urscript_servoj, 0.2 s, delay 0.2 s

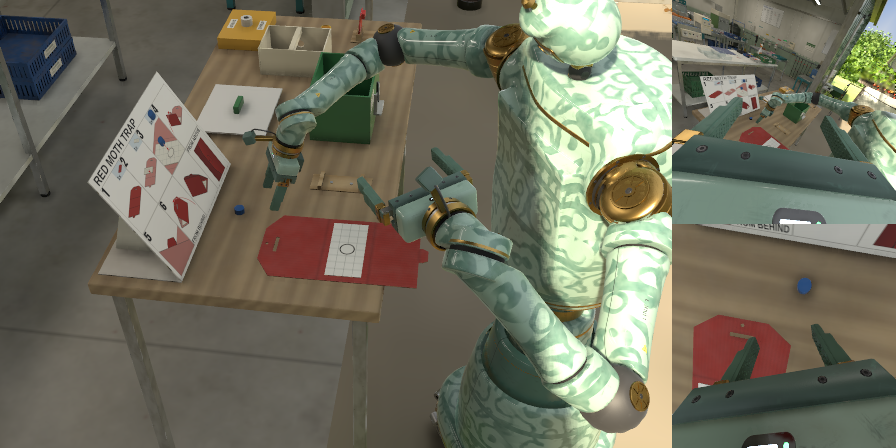R joints 72 57 -81 89 -135 73 15, 560 -358 76, 33 1 -94, 2 -100 0, 74. L joints 58 54 -16 114 -71 70 -42, 431 169 511, 16 -98 -7, -98 -17 13, 110. Torso joints 339. Base. Camera 722 1006 1201, -17 -73 -67, -97 24 -2
servoj([1.2502, 0.9917, -1.4109, 1.5556, -2.3558, 1.2698, 0.2695]) # right
rq_move(84) # right
servoj([1.0160, 0.9484, -0.2715, 1.9924, -1.2316, 1.2299, -0.7391]) # left
rq_move(0) # left
set_torso([0.339])
set_base([0.000, 0.000, 0.0000])

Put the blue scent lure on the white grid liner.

servoj([1.2940, 0.8805, -1.4056, 1.3144, -2.4193, 1.3435, 0.4619]) # right
rq_move(93) # right
servoj([1.0157, 0.9485, -0.2708, 1.9924, -1.2307, 1.2303, -0.7396]) # left
set_base([0.000, 0.000, 0.0005])
